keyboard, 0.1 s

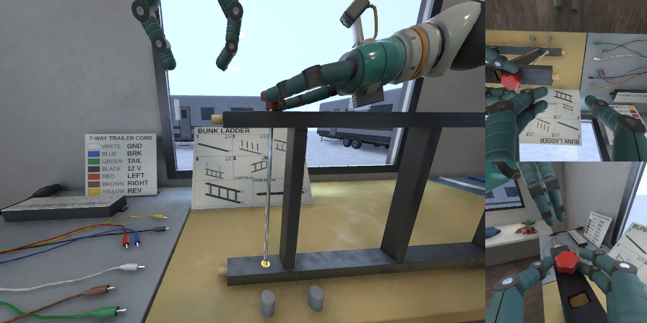R 48 -35 257, -94 27 19, 20 1 98, 35, tips 0 -28 146, 12 27 146, -12 23 146. L -64 -85 250, 0 97 24, -100 2 -6, 56, tips 0 37 146, 12 -35 146, -12 -36 146. Base. Head 0 14. Camera 295, 0 24 97, 100 0 0

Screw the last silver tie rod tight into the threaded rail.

R> z14 middle 0 -1 0
